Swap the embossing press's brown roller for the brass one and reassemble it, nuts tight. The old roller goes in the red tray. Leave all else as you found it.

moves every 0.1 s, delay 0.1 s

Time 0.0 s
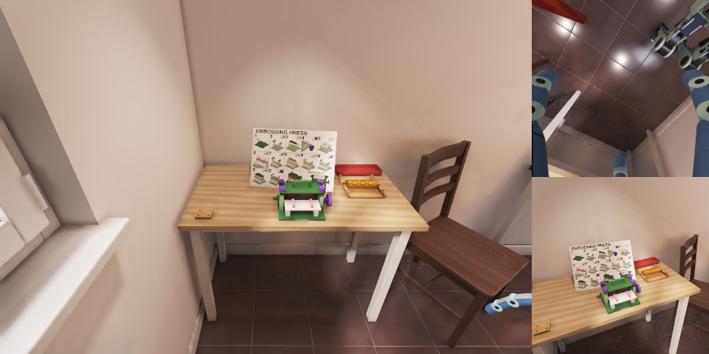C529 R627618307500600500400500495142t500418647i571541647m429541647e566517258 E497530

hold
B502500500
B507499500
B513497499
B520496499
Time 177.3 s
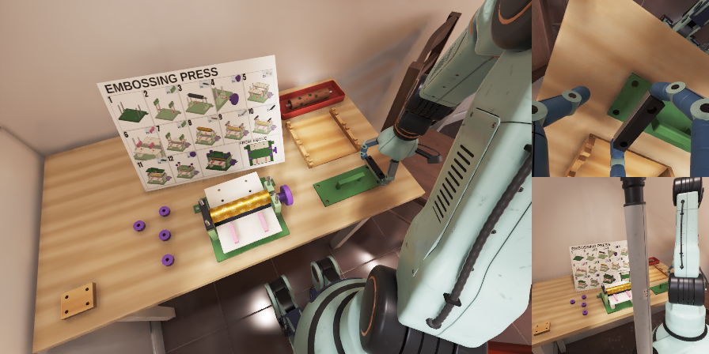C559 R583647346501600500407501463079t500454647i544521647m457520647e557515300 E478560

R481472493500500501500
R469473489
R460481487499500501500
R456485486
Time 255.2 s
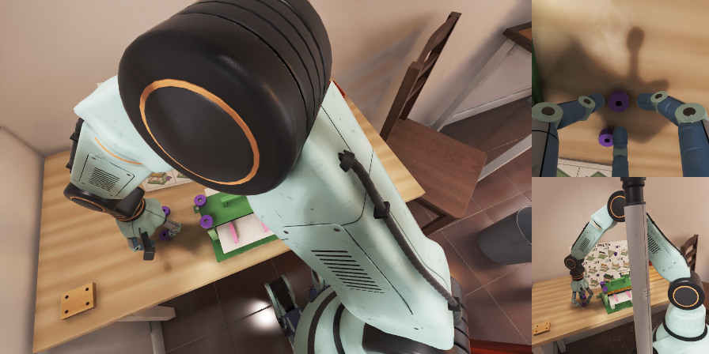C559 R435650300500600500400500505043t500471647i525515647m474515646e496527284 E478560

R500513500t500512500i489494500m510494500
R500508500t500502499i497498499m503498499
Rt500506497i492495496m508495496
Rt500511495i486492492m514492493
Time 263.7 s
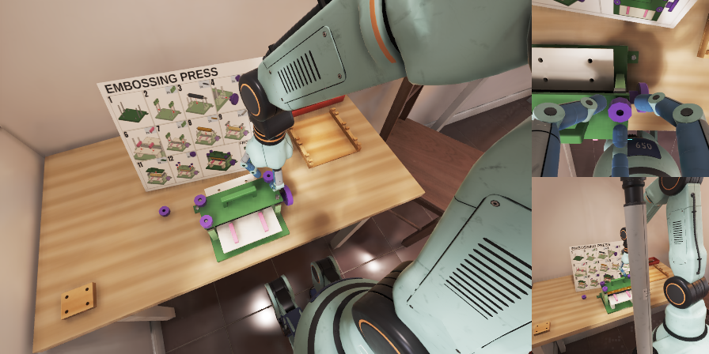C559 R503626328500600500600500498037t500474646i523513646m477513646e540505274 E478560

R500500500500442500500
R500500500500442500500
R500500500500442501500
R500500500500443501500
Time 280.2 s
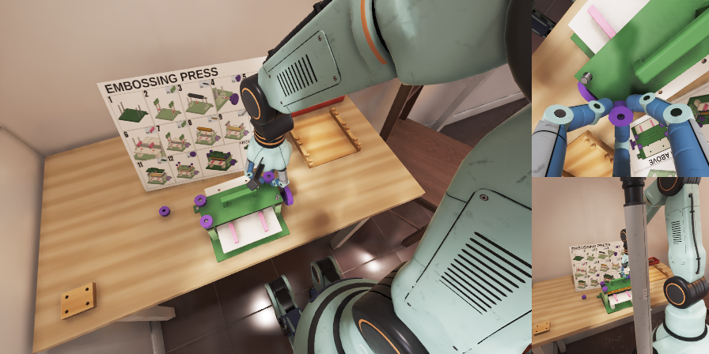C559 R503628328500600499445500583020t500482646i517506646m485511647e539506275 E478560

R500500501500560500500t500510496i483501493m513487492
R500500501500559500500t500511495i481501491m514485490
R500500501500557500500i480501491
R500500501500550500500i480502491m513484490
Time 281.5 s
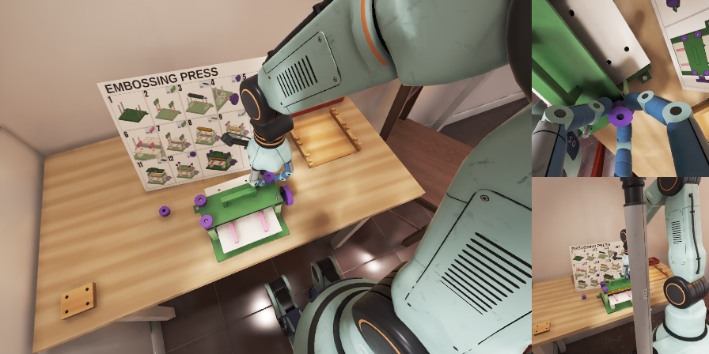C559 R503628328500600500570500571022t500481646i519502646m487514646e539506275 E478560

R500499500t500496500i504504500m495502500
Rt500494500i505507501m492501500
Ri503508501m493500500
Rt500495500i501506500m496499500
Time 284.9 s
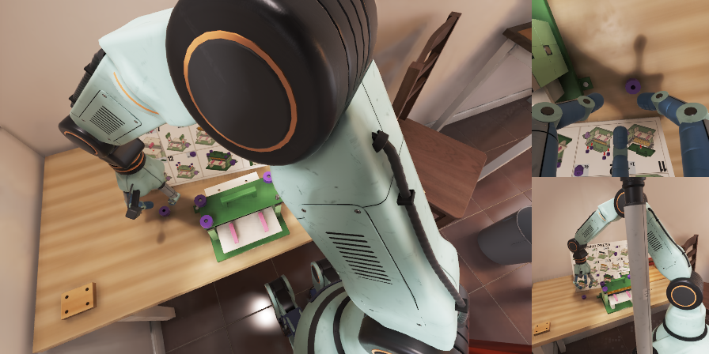C559 R435637318501600500405501531043t500470647i526515646m475515647e500525288 E478560

R493524499500481501500
hold
hold
R501500500
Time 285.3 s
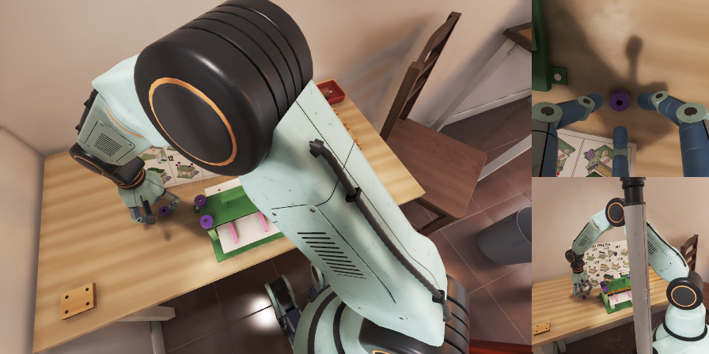C559 R431648317501600500400501501043t500470647i526515646m475515647e494531290 E478560

R500502500500500501500
R500508500
R501513501t500506500i495497500m505497500
R501515501t500512500i490494500m510494500
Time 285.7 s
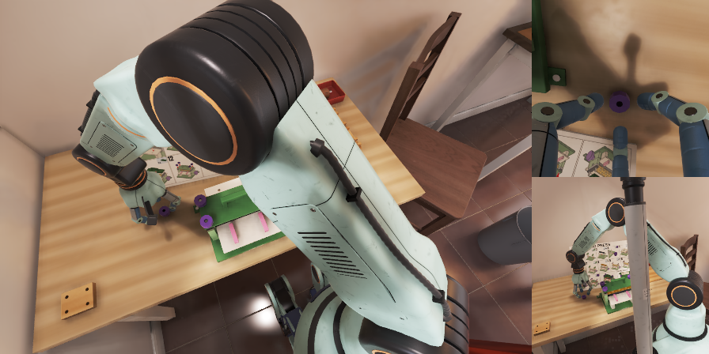C559 R431650317500600500400500501043t500470647i526515646m475515647e494532291 E478560

R501514500t500512500i490494500m510494500
R500508500t500502499i498499499m503499499
R500502500t500505497i493496496m508496496
Rt500510495i487493493m513492493
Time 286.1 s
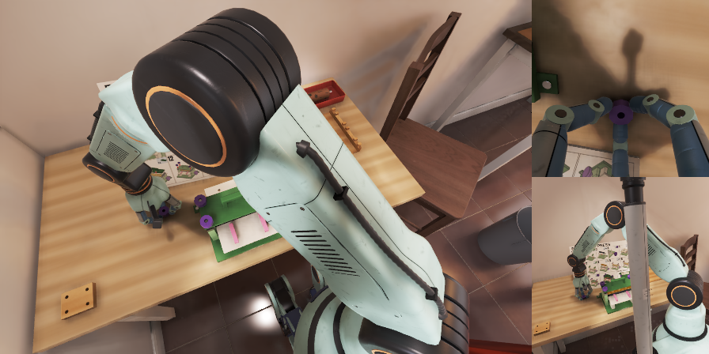C559 R432655317500600500400500501024t500481647i518510647m482510647e492534292 E478560

Rt500513495i484491493m516491492
Ri485492493
R500499500t500511495m516491492
R500494500
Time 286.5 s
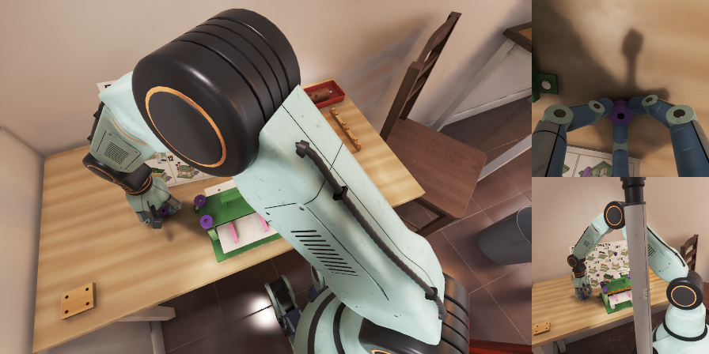C559 R432655317500600500400500501021t500482646i516509645m483510646e492534292 E478560

R500488500
R500481500
R500478500
R500485500
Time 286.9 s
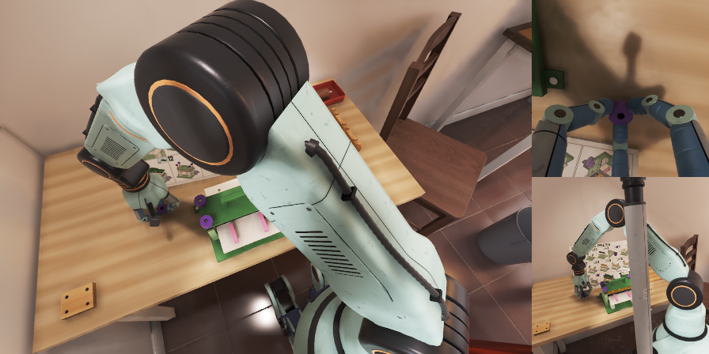C559 R432650317500600500400500501021t500482646i516509645m483510646e494532291 E478560

R500495500
hold
hold
R509479500501487500500
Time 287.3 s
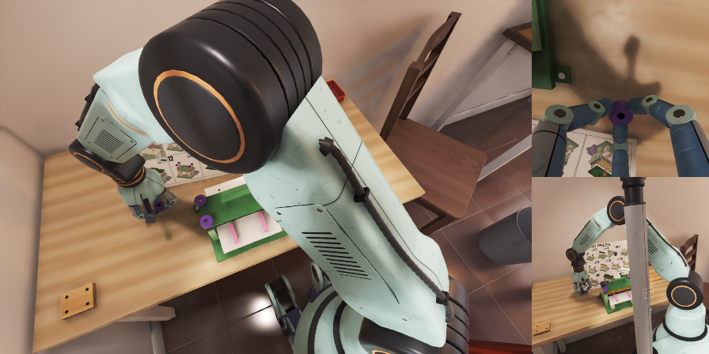C559 R432646317500600500400500501021t500482646i516509645m483510646e495530290 E478560

R519459500501473500500
R527454499500469500500
R532458499499469500500
R536464500499469500500
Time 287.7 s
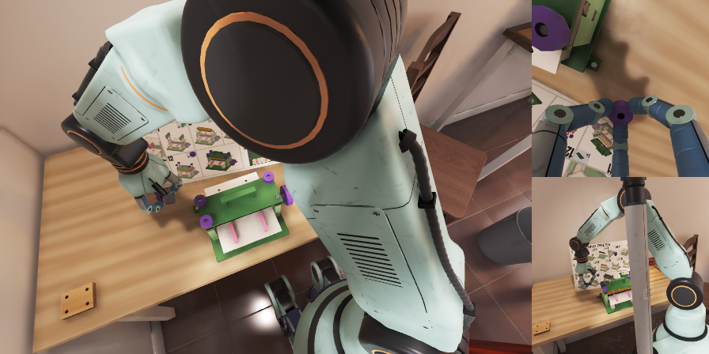C559 R440630317499600500407499464021t500482646i516509645m483510646e505521287 E478560

R542468500500469499500
R547476499500468499500
R550484499500469499500
R553488500500469499500
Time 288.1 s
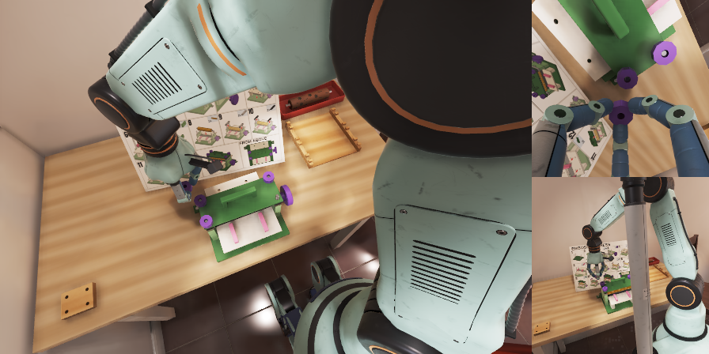C559 R459618316499600500434499425021t500482646i516509645m483510646e523511280 E478560

R554491499500468499500i485494492
R554495499500468499500
R554499500500469499500
R553501500500469499500
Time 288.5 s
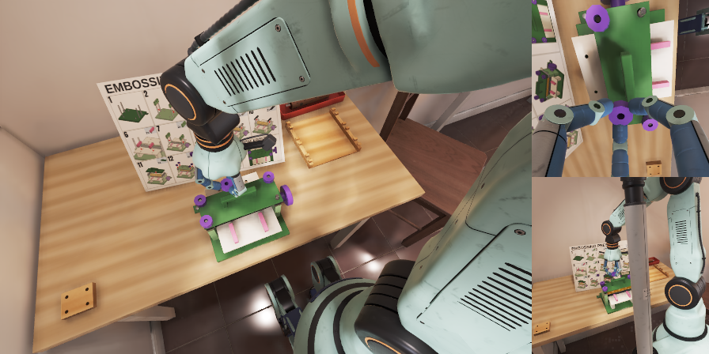C559 R483614316499600500476499403021t500482646i516510645m483509646e539505271 E478560

R552501499500469499500
R547505499500469499500
R538509500501471499500i486493493m517492491
R521507501501482498500
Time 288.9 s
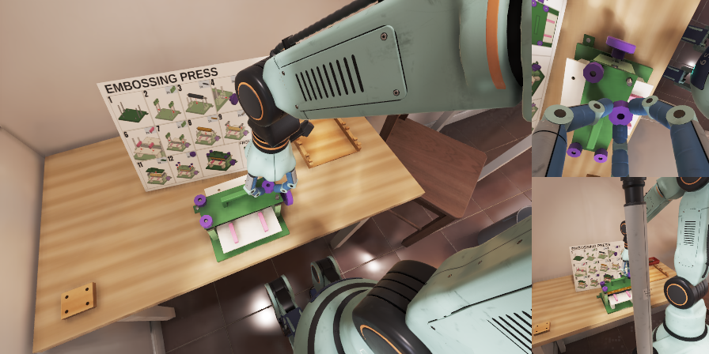C559 R504616315499600499522499403021t500482646i516510645m483509646e549502261 E478560

R507503500
R501501500500499499500
R500500500
hold
R500501500
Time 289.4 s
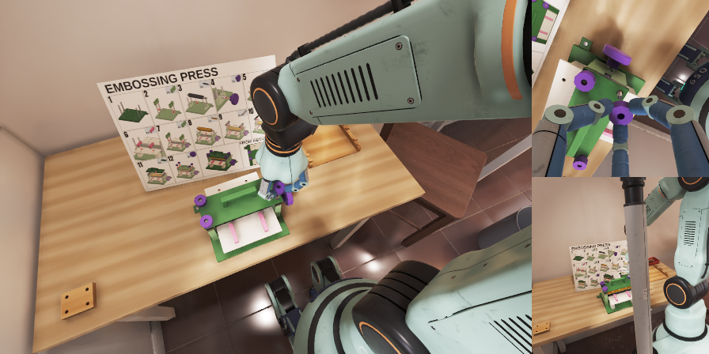C559 R508617315501600500533499406021t500483645i516510645m483510646e550502259 E478560

R499505501
R499510501
R500512500
R500511500
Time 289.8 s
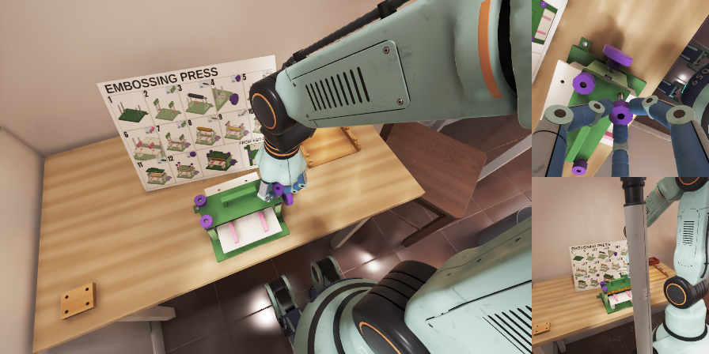C559 R508620315501600499533499406021t500483645i516510645m483510646e549502261 E478560

R500509500
R500507500501501501500
R500505500
R500504500500500500500
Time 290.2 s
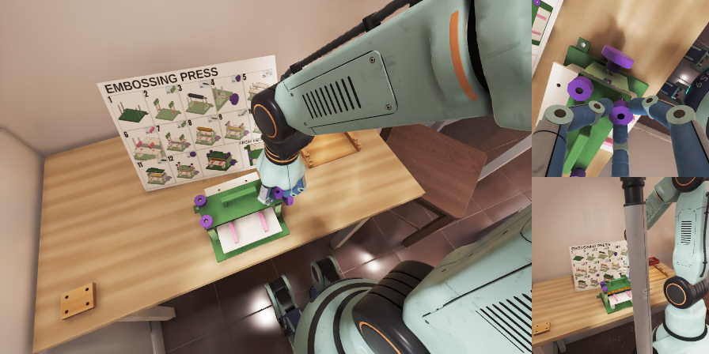C559 R508624315500600500532500405021t500483645i516510645m483510646e547503263 E478560

hold
hold
hold
R500503500
R500506500
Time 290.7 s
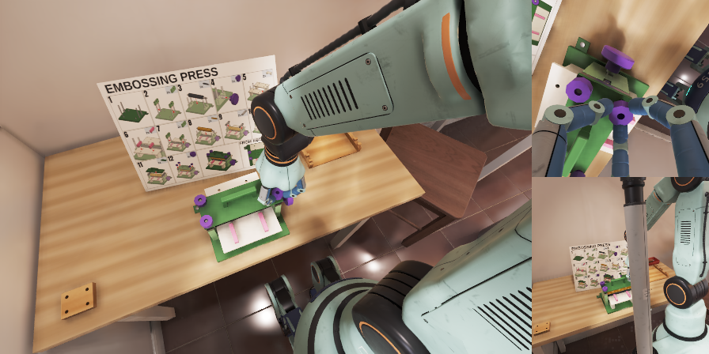C559 R508625316500600500532500405021t500483645i516510645m483510646e546503264 E478560

R500505500
R500503500500504500500
R500502500500524500500
R501501500500546500500
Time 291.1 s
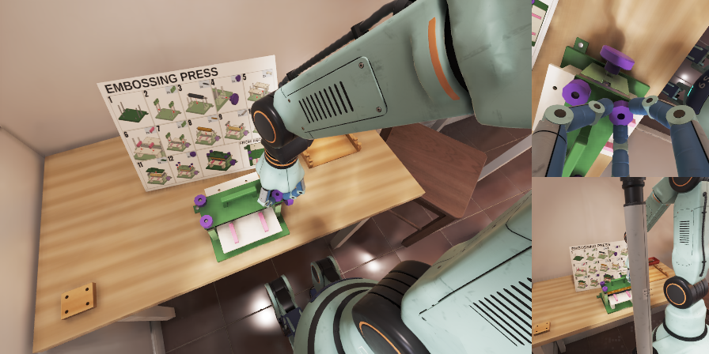C559 R508627315500600500530500405021t500483645i516509645m483510646e546503266 E478560

R501501500500556500500
R501501500500558500500
R501501499500560500500
R500501499500558500500
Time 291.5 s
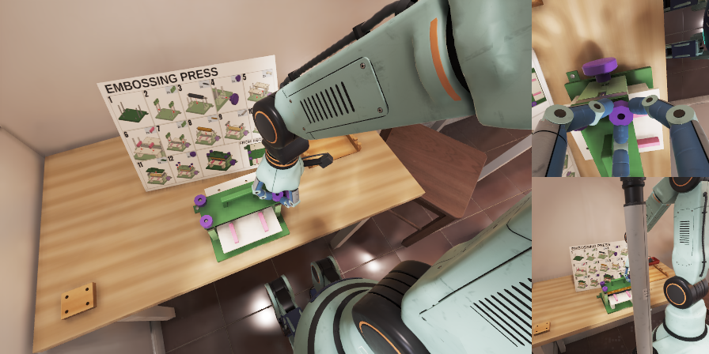C559 R508627315500600500455500411021t500483645i516509645m484510646e546503265 E478560

R500501499500558500500
R500501499500559500500
R500501499500559500500
R500501500499559500500
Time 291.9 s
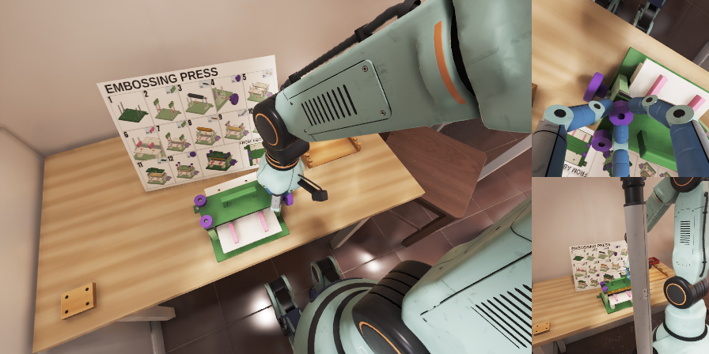C559 R508627315500600501403500478021t500483645i516509645m484510646e546503265 E478560

R499501500499558500500
R499501500500558500500
R499501500500558500500
R499501500500558500500t499510496i485495493m516490491
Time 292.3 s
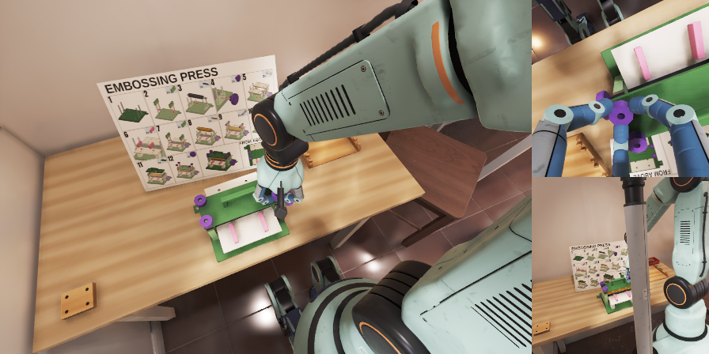C559 R508627315500600501421500561021t500483645i517509645m484510646e546503265 E478560

R499501500500559500500
R499501500500559500500
R499501501499558500500
R499501501500558500500
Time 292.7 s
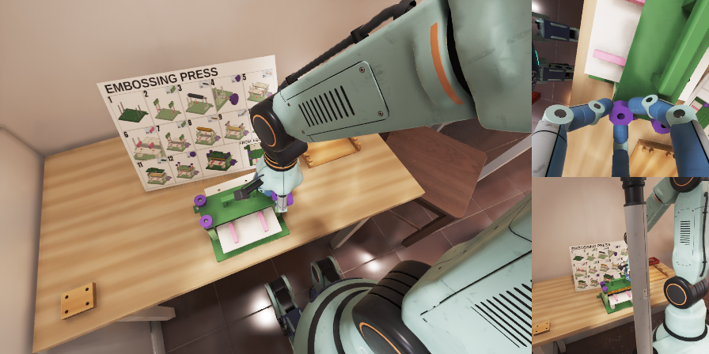C559 R507627315500600501497499600021t500483646i516509645m484510646e546503265 E478560

R499501501500558500500
R500501501500559500500
R500501501500559500500
R500501501500558500500
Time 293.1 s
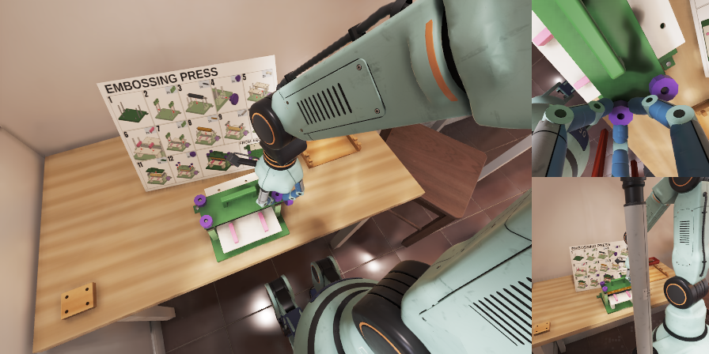C559 R507627315500600500575500566021t500482646i516509645m484510646e545503266 E478560

R500501501500558500500
R500501501500559500500
R500501501500559500500
R501501501500554500500t499508496i489496495m512493494
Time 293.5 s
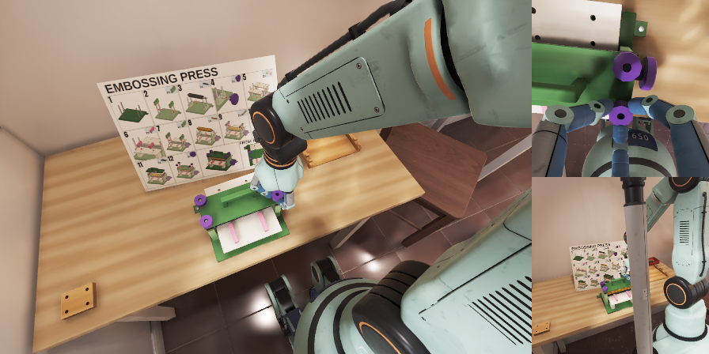C559 R507627315500600500599500484021t500483646i516509645m483510646e545503266 E478560

R501500501500535500500t500503499i496499499m504497498
R500499500500513499500t500499500i501500500m499500500
R500499500t500497500i503501500m498501500
R500499500500495500500t500495500i504502500m496502500
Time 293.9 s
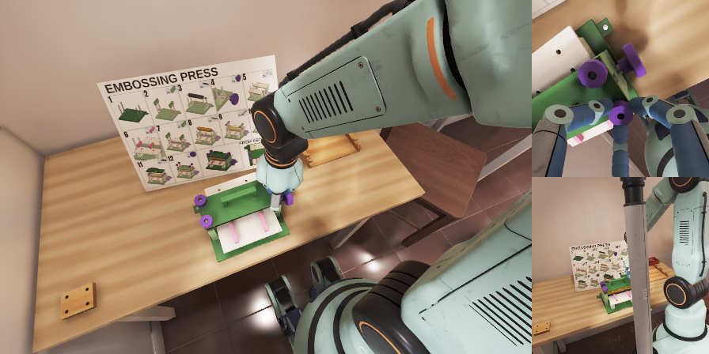C559 R508627315500600500577500436023t500482646i517510646m482510646e545503266 E478560

R500497499500474500500t500493500i505504500m495503500
R500496499500453500500i503503500m497502500
R500498499500444501500i502502501
R500500500500442500500
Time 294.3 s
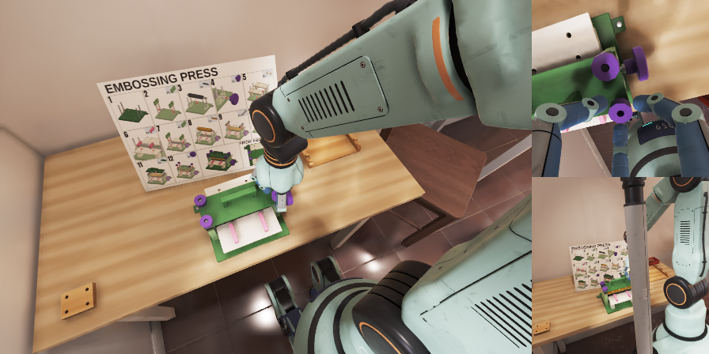C559 R508626315501600500595499468035t500475646i522513646m478513646e546503265 E478560

R500500500500442500500
R500500500500442500500
R501500500500443500500
R500500500500443500500
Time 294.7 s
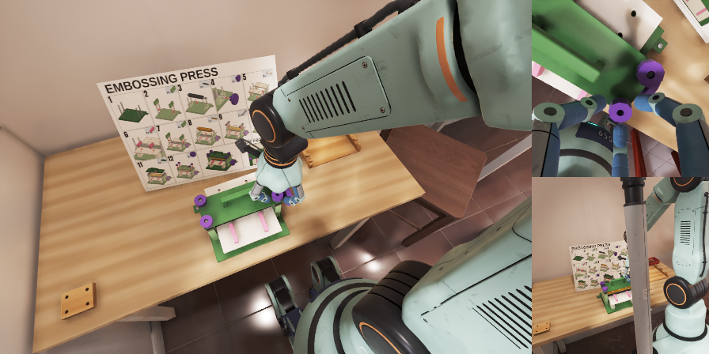C559 R508625315501600500584499554037t500474646i523513647m478513646e546503265 E478560

R500500500500442500500
R500500500500442500500
R500500500500441500500
R500500500500443500500
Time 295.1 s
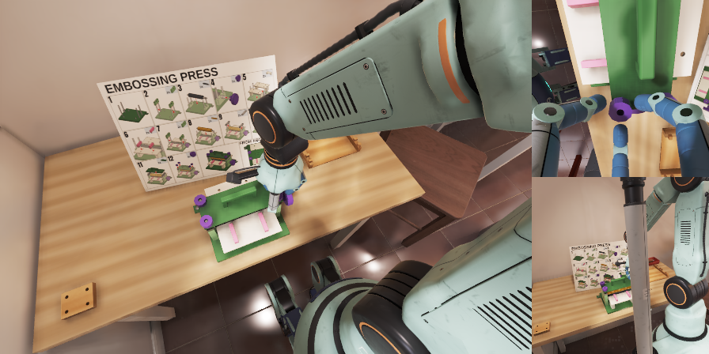C559 R508625315501600501512499599037t500474646i523513647m478513646e546503264 E478560

R500500500500442500500
R500500500500442500500i502499500
R499500500500442499500i506499501
R499500500500442499500i502500500
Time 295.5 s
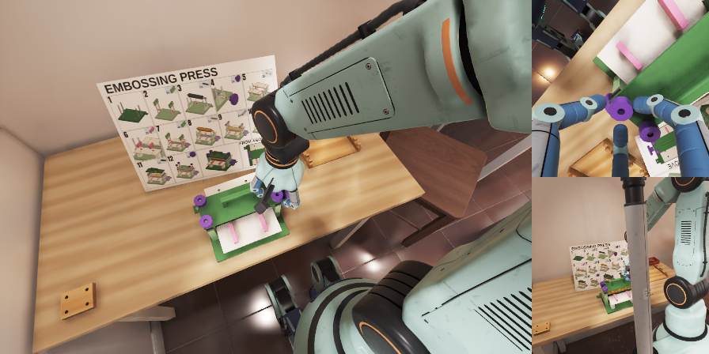C559 R508625315500600501432499573036t500474646i521513646m478513646e546503264 E478560

R500500500500442500500
R500500500500442500500
R500500500500443500500
R500500500500442500500
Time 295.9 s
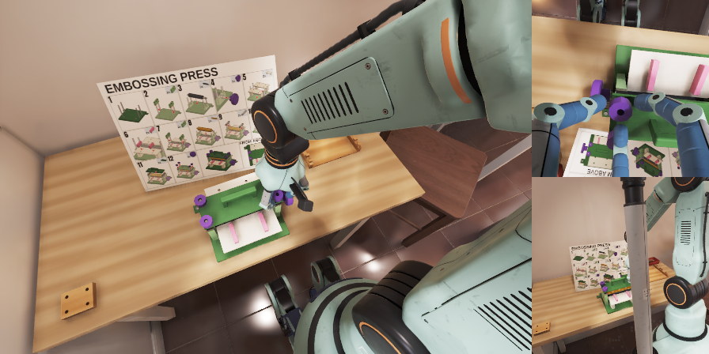C559 R508625315500600501400500494037t500474646i523513646m478513646e546503264 E478560

R500500500500442500500
R500500500500443500500
R500502500500442500500
R500503499500442500500t500505500i495497500m504501501
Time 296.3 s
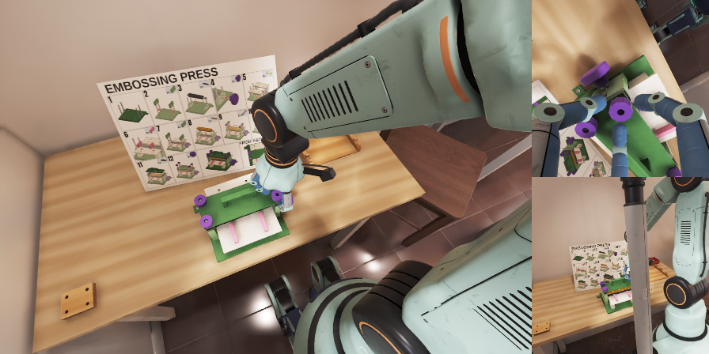C559 R508625315500600500441500419035t500474646i523513646m478509645e546503264 E478560

R499504499501442499500t500510500i491495500m504499501
R500503500501447500500t500501500i498499500m501499500
R500502500500467500500t500505498i493496497m508495497
R500501500500488500500t500509496i488493494m513493494
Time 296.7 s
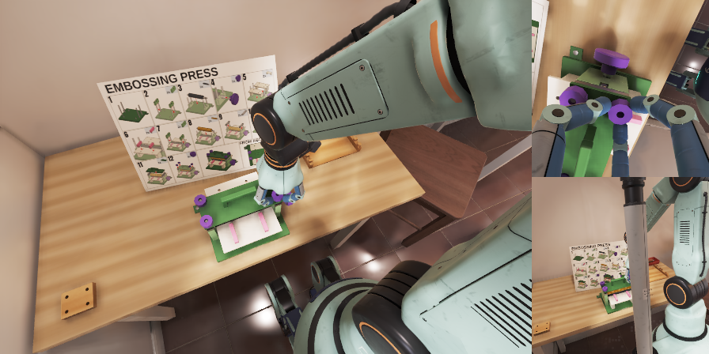C559 R508627315500600500523500403026t500479646i518510647m482510646e546503265 E478560

Rt500511496i487492493m514492493
Rt500507497i490494495m510495495
hold
hold
R500500500500525500500
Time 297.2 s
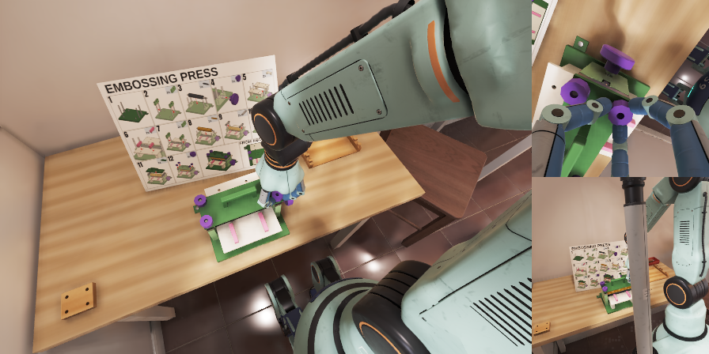C559 R508627315500600500533500406022t500480645i516509645m484509645e546503266 E478560

R500500500500549500500
R500500500500557500500t500508497i489495495m511494495
R500500500500558500500t500509496i487494494m512493494
R500500500500558500500t500510496i486493493m513492493
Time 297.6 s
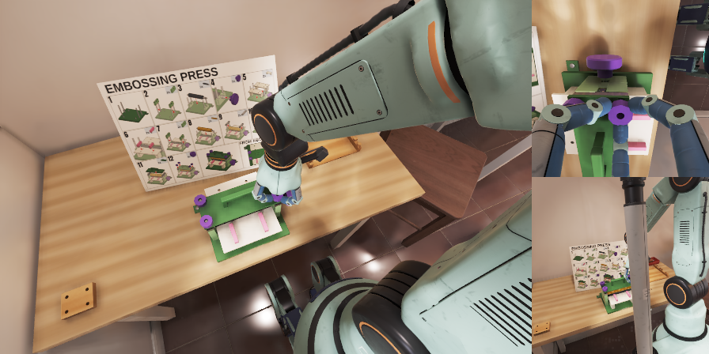C559 R508627315500600500476500403022t500480645i517509645m484510645e546503265 E478560

R500500500500558500500t500511495i485493492m514491492
R500500501499559500500m513488492
R500500500499559500500i484496493
R500500500500558500500
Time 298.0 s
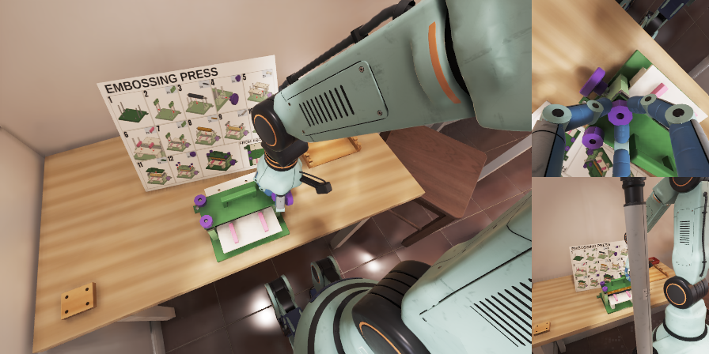C559 R508627315500600500410500457021t500481645i517507645m485511645e546503266 E478560

R500500500500559500500
R500500501500557500500
R500500501500558500500
R500500500500558500500
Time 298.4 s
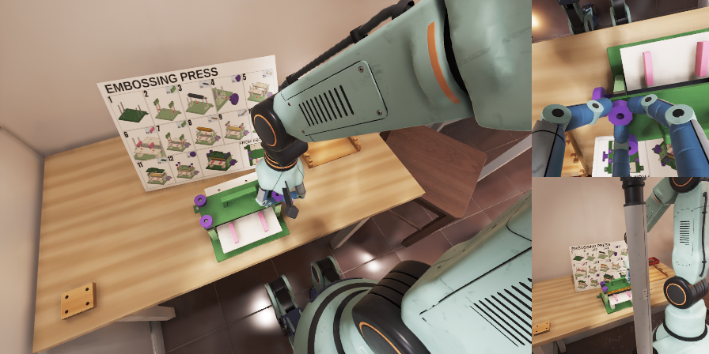C559 R508627315500600500410500543021t500481645i517508645m485510646e546503266 E478560

R500500500500559500500i484497493m513488492
R500500501500558500500
R500500501500558500500
R500500500499559500500
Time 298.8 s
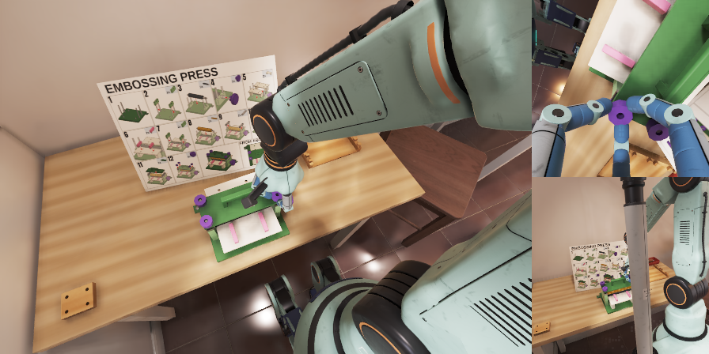C559 R507627315500600501475499597021t500481645i516508646m484510646e545503266 E478560

R501500500500557500500
R501500500500557500500
R501500500500558500500
R501500500500558500500t500510496i484497493m514487492
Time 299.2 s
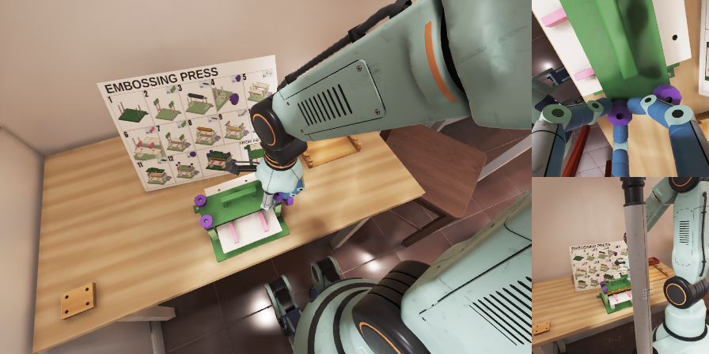C559 R508627315500600500559500581021t500481645i516508646m484510646e545503266 E478560

R500500500500558500500
R500500499500558500500
R500500499500558500500
R500500499500558500500
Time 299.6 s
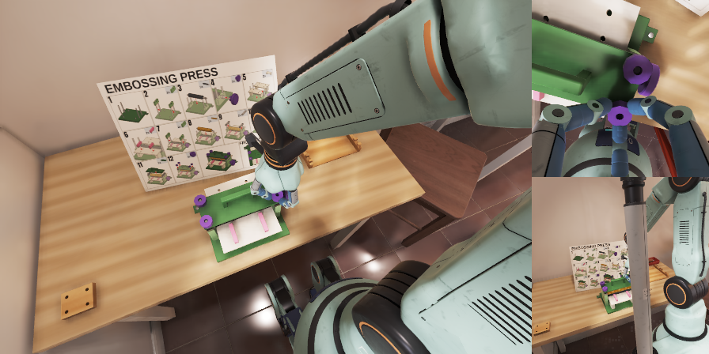C559 R508627315500600500600500506021t500481646i515509646m483509646e545503266 E478560

R500500499500555500500t500508497i489497495m511491494
R500500499500534500500t500503499i496499498m504497498
R500500499500514500500t500499500i501501500m499500500
R499499500500502500500t500497500i502502500m497501500
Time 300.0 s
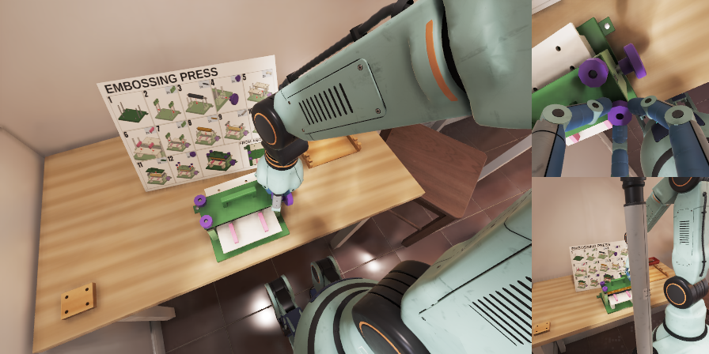C559 R508627315500600500578500438022t500480646i516509646m483509646e545503266 E478560

R499499500500494500500t500495500i503503500m496502500
R500497500500474500500
R500496500500453500500t500499500
R500497500500444500500t500499500i503502500m498501500
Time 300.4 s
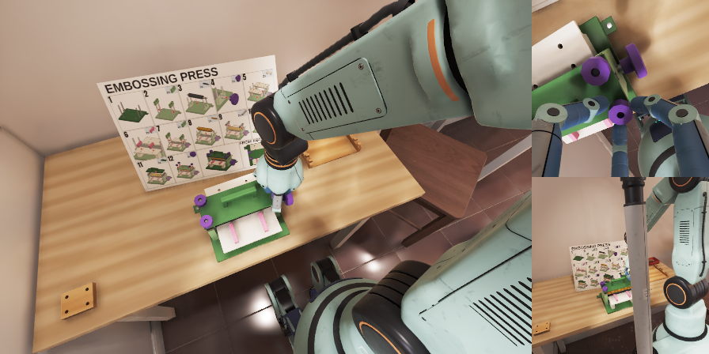C559 R508627315500600500586500450031t500476646i519511646m479511646e546503265 E478560

R500499500500443500500m498501500
R500500500500442500500t500498500
R500500500500441500500i502501500m499501500
R500500500500441500500
